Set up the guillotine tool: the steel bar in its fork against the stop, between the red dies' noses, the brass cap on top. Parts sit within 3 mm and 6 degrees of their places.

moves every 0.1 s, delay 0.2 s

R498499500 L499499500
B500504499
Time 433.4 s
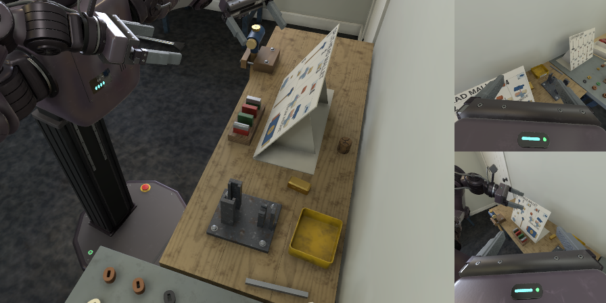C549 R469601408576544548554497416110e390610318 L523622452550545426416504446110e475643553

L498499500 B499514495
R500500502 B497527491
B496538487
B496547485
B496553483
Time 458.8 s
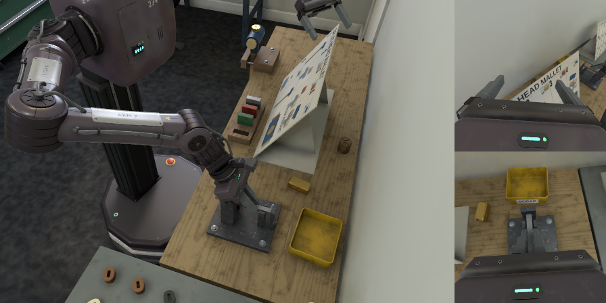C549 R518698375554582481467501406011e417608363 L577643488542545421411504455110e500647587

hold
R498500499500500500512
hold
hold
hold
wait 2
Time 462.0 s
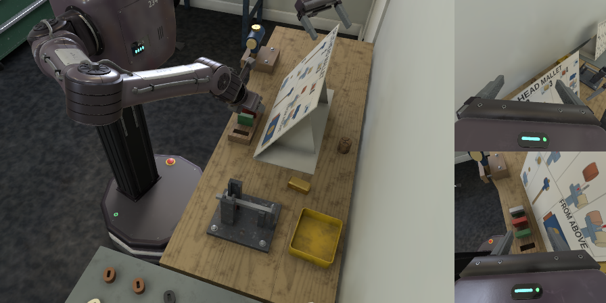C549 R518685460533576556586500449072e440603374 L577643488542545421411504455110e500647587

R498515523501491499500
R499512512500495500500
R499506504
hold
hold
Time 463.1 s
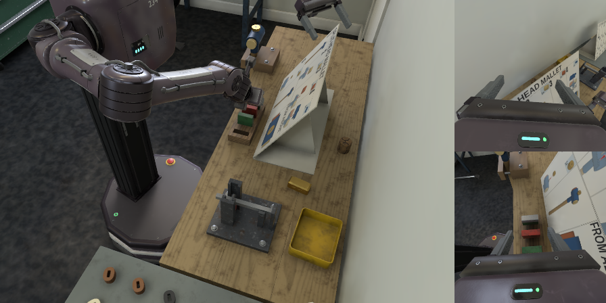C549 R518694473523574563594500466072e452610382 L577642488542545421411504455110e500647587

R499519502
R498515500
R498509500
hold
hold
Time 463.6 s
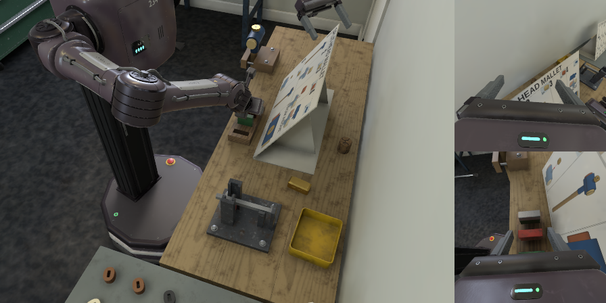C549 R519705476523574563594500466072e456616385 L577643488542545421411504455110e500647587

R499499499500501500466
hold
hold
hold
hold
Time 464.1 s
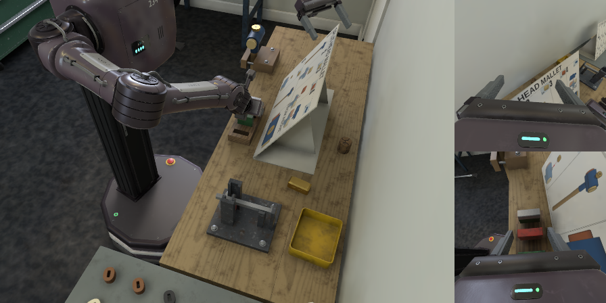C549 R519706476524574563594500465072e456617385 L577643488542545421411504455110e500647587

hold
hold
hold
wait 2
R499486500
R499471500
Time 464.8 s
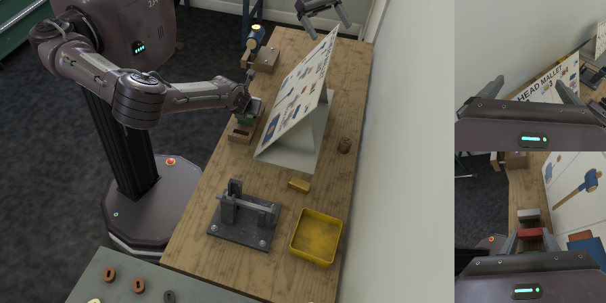C549 R519706476523574563594500465050e456617385 L577643488542545421411504455110e500647587

R499455499500501499500
R498448494500503499500
R497451484499509499500
R496460475498515499500
R495468470498518499500
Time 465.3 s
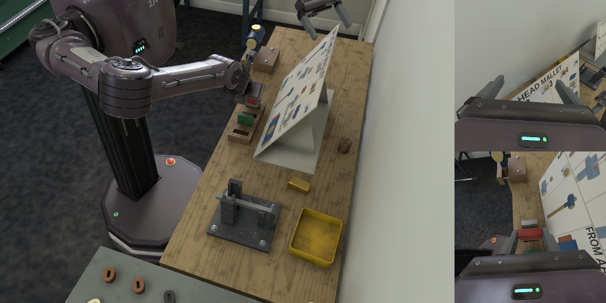C549 R519687474526574561592499461050e452607382 L577643488542545421411504455110e500647587

R495473468499519498500e472484485
R495478466499519498500e472485487
R494482464498519499500
R493486463499518499500
R493490461499518499500
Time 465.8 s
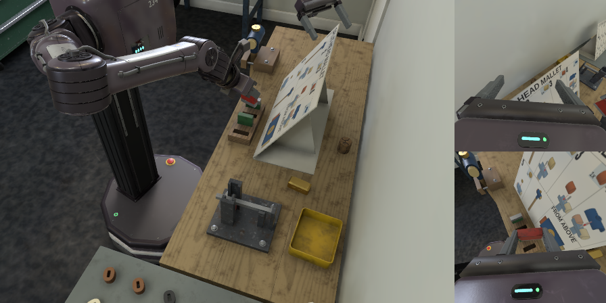C549 R517672456547576545573495432050e436597373 L577643488542545421411504455110e500647587

R492494459499519499500
R491497458500519499500
R491499457500519499500
R491499457500519499500e476500494
R490498457500519500500
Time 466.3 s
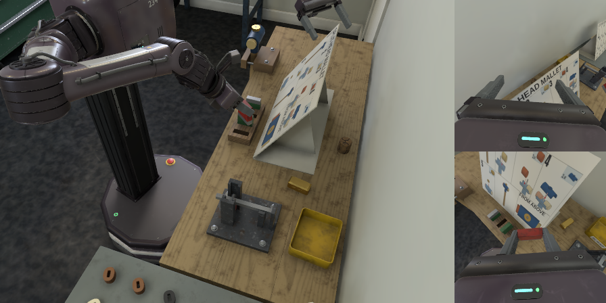C549 R512668434561575525544494411050e420596366 L577643488542545421411504455110e500647587

R490498457500519499500
R490499456499519499500
R490499456500519499500
R490498456501519499500
R489499456502519499500e481504499
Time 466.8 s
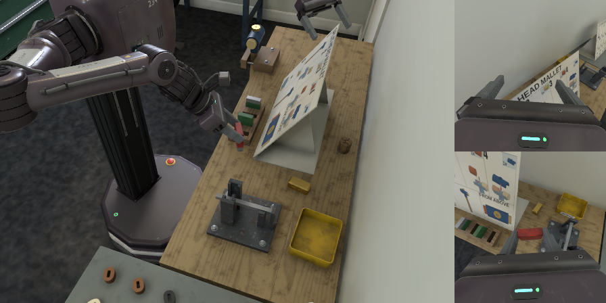C549 R508668410566575501509493401050e406597363 L577643488542545421411504455110e500647587

R488499455503519499500e479504499
R489499457503518499500e482506499
R491504464503514499500e487507499
R494508475502510499500
R497507487501506499500
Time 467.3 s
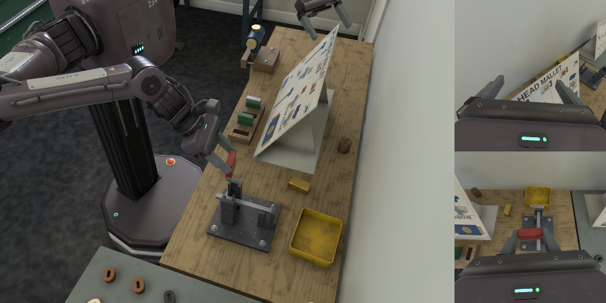C549 R502669386564574481474498403050e395600362 L577642488542545421411504455110e500647587

R499505496
R500502500
hold
R498498501
hold
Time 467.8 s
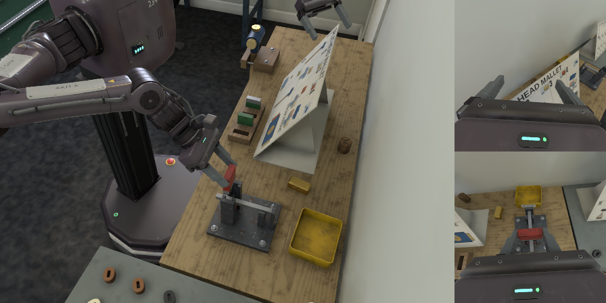C549 R502672381563574478467500406050e393603362 L577643488542545421411504455110e500647587

hold
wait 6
R501502500
R504506500
R503507500
R500506500
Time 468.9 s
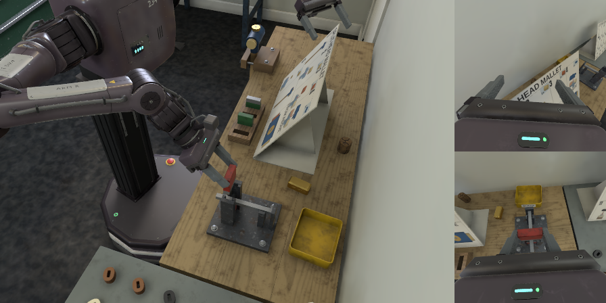C549 R502673381563574478467500406050e393603362 L577642488542545421411504455110e500647587

R499506500
R498508501
R498512500
R499515500
R498515500
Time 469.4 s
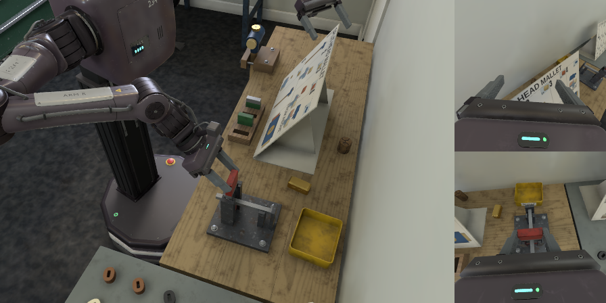C549 R503679381563574478467500406050e395604361 L577642488542545421411504455110e500647587

R498512500
R498508500
R498505500
hold
hold
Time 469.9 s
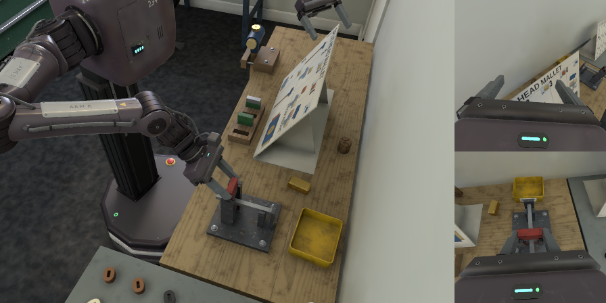C549 R503686381563574478467500406050e396608361 L577643488542545421411504455110e500647587

hold
R499500500500500500512
hold
hold
hold
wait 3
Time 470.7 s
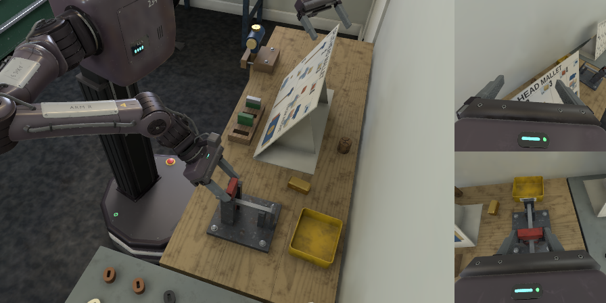C549 R503686381563574478467500406062e397608361 L577643488542545421411504455110e500647587

hold
R494488502 L499499500
R493476505500499501525 L501499501
R508473510499494502500e511483503
R527477515498489502500e529480504
R542487517497487503500
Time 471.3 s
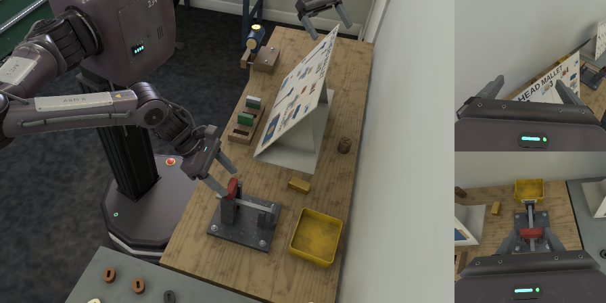C549 R502680382563575479469499405062e395606361 L577642488542545421411504455110e500647587

R548496517496486504500
R550500517496485504500
R549500517497485503500
R545501516497484503500
R542503515497483503500e541499518
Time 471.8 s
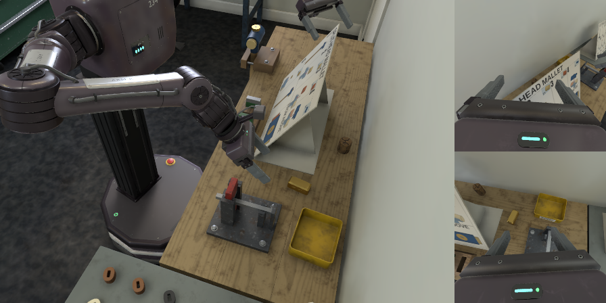C549 R527675391562578491495492400087e417599365 L578643488542545421411504455110e500647587

R537505513498482503500e536500518
R530508511498482503500
R521511508499482503500 L498499499
R514512506500482504500
R508514505500482504500
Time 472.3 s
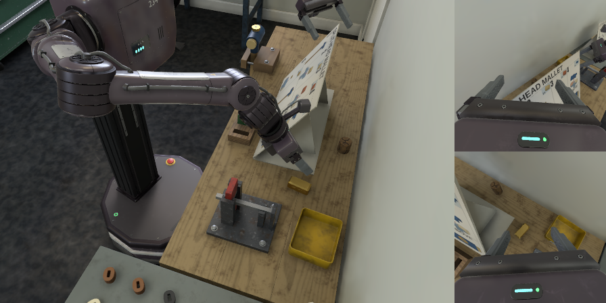C549 R549679399556582507529488405087e438599374 L578643489542545421411504455110e500647587

R503515504500482503500
R499516503501482503500
R497516502501483504500
R497516502501483504500
R497517502501482504500
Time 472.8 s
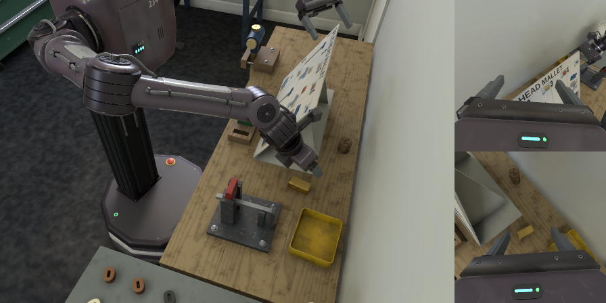C549 R552688401544586525560492421087e447603379 L578643488542545421411504455110e500647587

R497517502501482504500
R497517502501483504500
R498517503500486502500
R498517504500491501500
R498513503500496501500
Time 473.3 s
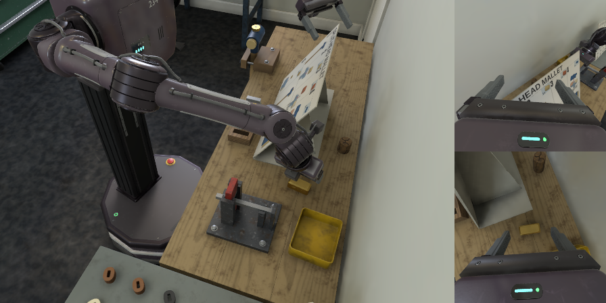C549 R552698402526588539583499445087e457608387 L578643488542545421411504455110e500647587

R499507501
R499502500500500500500
hold
hold
hold
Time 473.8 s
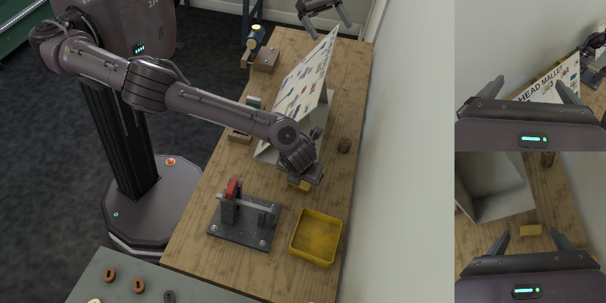C549 R552703403523588541587500450087e461613391 L578643488542545421411504455110e500647587

R499509502
R500519504500501499500
R500523505
R500521504
R500519503500501500500
R500516502
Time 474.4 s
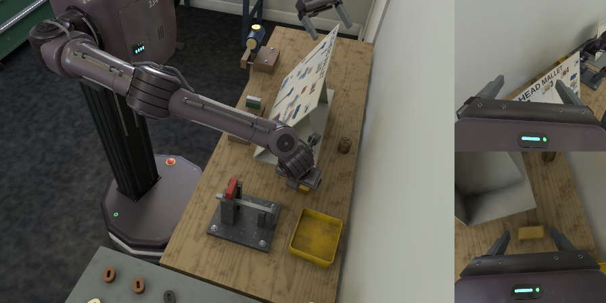C549 R553711405524588540586500449087e462617392 L578643488542545421411504455110e500647587

R499509501
hold
hold
R498498500500500499466
hold
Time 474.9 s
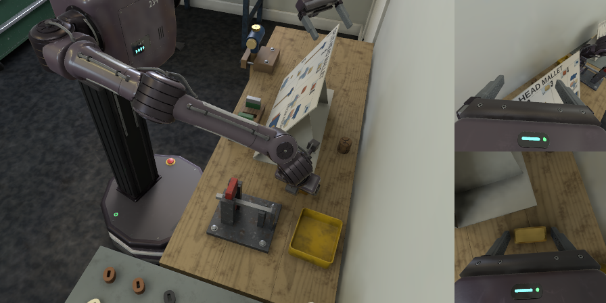C549 R553717406524588540586500449087e463623395 L578643488542545421411504455110e500647587

R498499500500500500500
hold
hold
hold
hold
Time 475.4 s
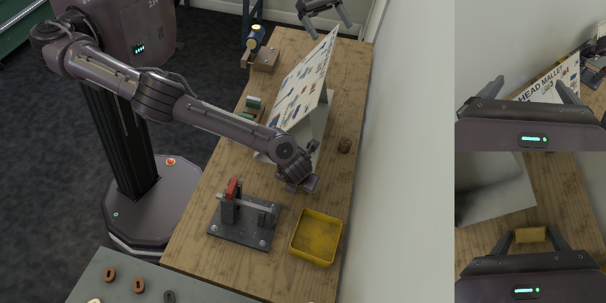C549 R553717406524588540586500449070e463623394 L578643488542545421411504455110e500647587

hold
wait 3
R497486499
R496471498500502500500
R491459496500508500500
R484454494499513500500
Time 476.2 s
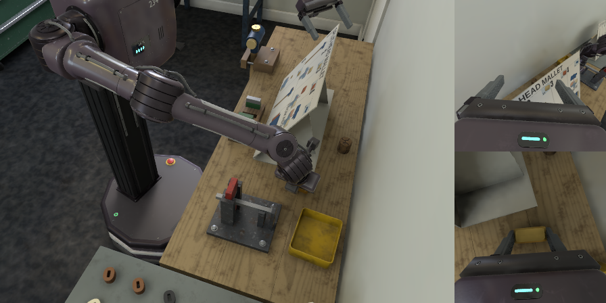C549 R553713405524588540586500448064e463621393 L578643488542545421411504455110e500647587

R480454491499517499500
R479459491499518499500
R479463491499518500500
R480463491499519500500
R480463491500519499500
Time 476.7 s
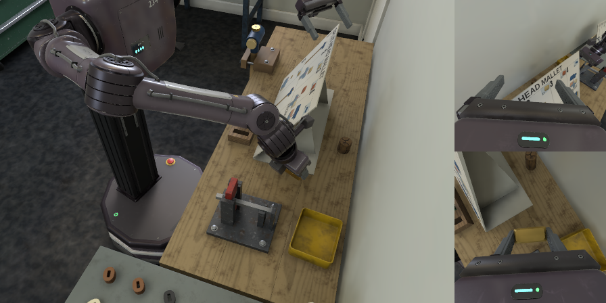C549 R544691402535589529568498426064e448603379 L577642488542545421411504455110e500647587

R479464491500518499500
R478464490499518500500
R477465490499519500500
R476471490499519500500
R473477489500519500500
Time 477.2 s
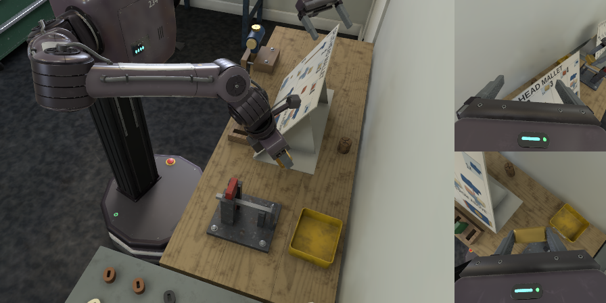C549 R534673397543589515540496409064e431593372 L578643488542545421411504455110e500647587

R471485488501519499500
R468493486501518499500
R465501486501518500500
R462507486502519500500
R461511485502519500500
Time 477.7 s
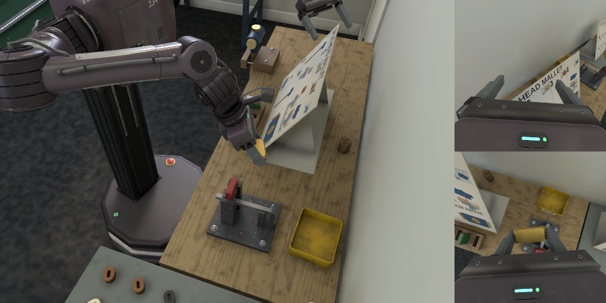C549 R518663390547588497501496400064e417590368 L578643488542545421411504455110e500647587

R462514485502518500500
R471517488502514499500
R482518491501510500500
R492513495500505500500
R498506498
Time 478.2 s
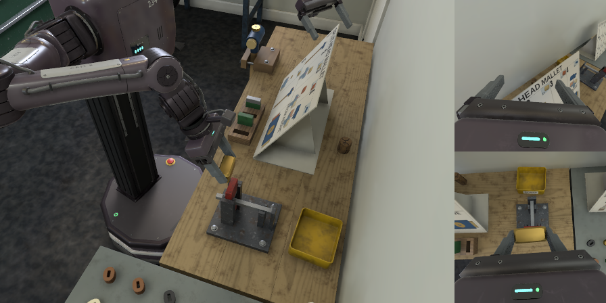C549 R499671383545588486470500405064e402595364 L577642488542545421411504455110e500647587

R500501500500500500500
hold
hold
hold
hold
hold
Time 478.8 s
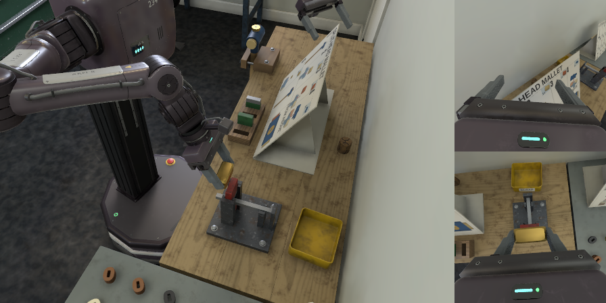C549 R499674382544588484467500406064e402597363 L578643488542545421411504455110e500647587

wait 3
R504501499
R509504497
R509506497500501500500
R506506498
R503506500
R500507500
